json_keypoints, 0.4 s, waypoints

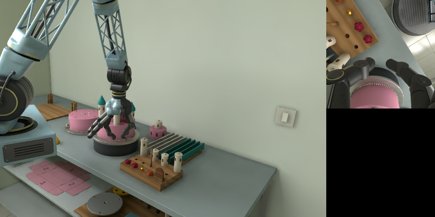R 484 69 175, 0 1 -100, -94 34 0, 21, tips 0 -23 175, 30 125 157, 0 21 178, -30 124 157. Base. Camera -15 -955 658, 56 77 -29, 82 -57 6
{"arm": {"points": [483.9, 68.3, 295.2, 503.5, 62.1, 175.2, 465.3, 76.0, 175.2], "thumb": [0.0, -23.2, 175.5], "index": [30.3, 124.5, 157.1], "middle": [0.0, 20.7, 178.2], "ring": [-30.3, 124.3, 157.1]}, "base": [0.0, 0.0, 0.000]}

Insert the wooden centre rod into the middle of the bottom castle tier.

{"arm": {"points": [593.0, -42.7, 279.0, 613.1, -49.7, 159.2, 575.1, -35.7, 158.9], "thumb": [0.0, -23.1, 175.6], "index": [30.3, 124.7, 157.5], "middle": [0.0, 20.6, 178.3], "ring": [-30.3, 124.6, 156.8]}}
